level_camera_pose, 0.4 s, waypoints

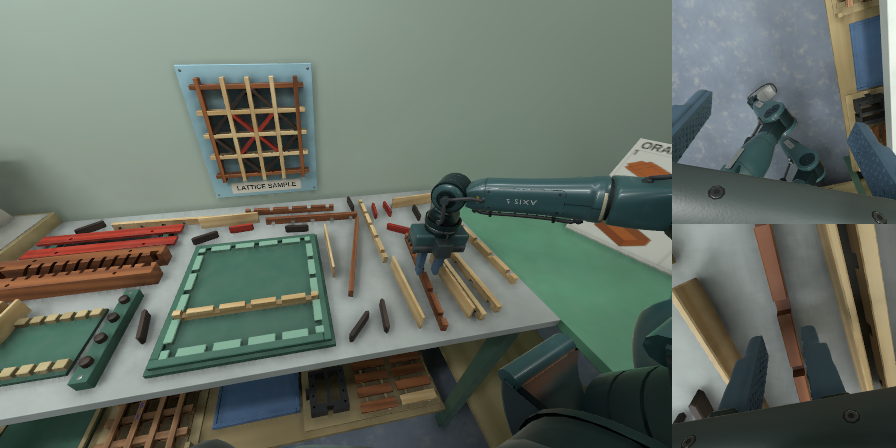R 218 442 420, -1 100 1, 100 1 3, 28. L -468 346 7, 0 100 0, 33 0 94, 110. Base. Head -24 36. Camera 493, 0 59 81, 100 0 0
R554610355499600501600501503028 L383587252500600500533500594110 B500500500 E500500

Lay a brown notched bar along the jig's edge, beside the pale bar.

R555616356499600501600501504028
